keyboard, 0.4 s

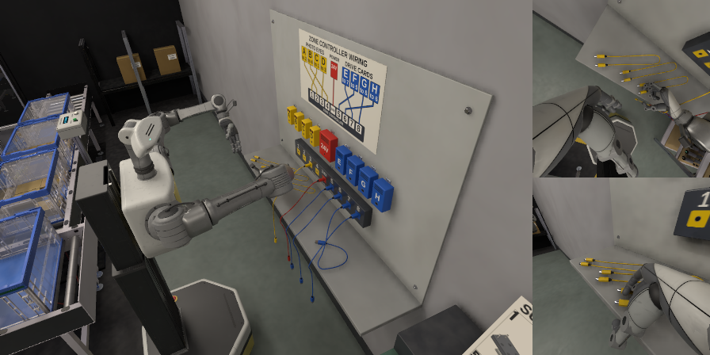R -118 1059 1374, -46 81 36, 61 0 79, 31, tips 14 18 123, 16 84 125, 6 47 80, -11 44 71. L -250 866 1448, 11 38 -92, -24 -89 -40, 104, tips 9 10 133, 25 -112 135, 6 -113 135, -11 -113 131. Base. Camera 1856, -6 60 80, 100 10 0

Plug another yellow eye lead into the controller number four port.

R> d2 f6 w2 x1
